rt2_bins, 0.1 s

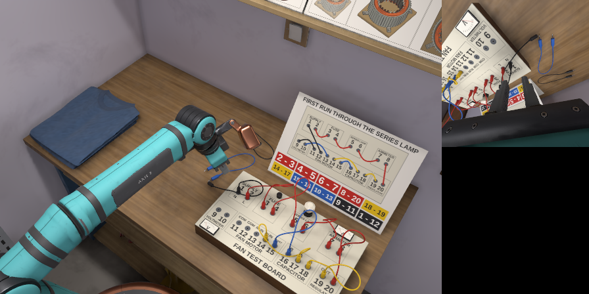R 407 -291 202, 19 -29 -94, 85 53 0, 26. Camera -350 -359 1153, 66 6 -75, 9 -100 -1

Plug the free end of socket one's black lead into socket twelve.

0 131 141 128 139 134 123 195
